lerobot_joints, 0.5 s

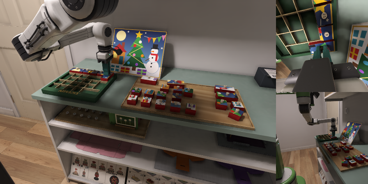R joints -82 62 93 104 -61 -94 -112, 706 166 58, 0 1 -100, 100 0 0, 12. Torso joints 454. Base. Camera -86 -238 467, 82 23 -52, 27 -96 0
{"j1.pos": -82.0, "j2.pos": 61.6, "j3.pos": 93.0, "j4.pos": 104.2, "j5.pos": -61.4, "j6.pos": -94.3, "j7.pos": -112.0, "grip.pos": 12, "t1.pos": 454.2, "forward.pos": 0.0, "left.pos": 0.0, "turn_left.pos": 0.0}

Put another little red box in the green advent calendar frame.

{"j1.pos": -82.3, "j2.pos": 61.2, "j3.pos": 93.2, "j4.pos": 103.8, "j5.pos": -61.2, "j6.pos": -93.7, "j7.pos": -111.4, "grip.pos": 28, "t1.pos": 454.2, "forward.pos": 0.2, "left.pos": 0.0, "turn_left.pos": 0.0}
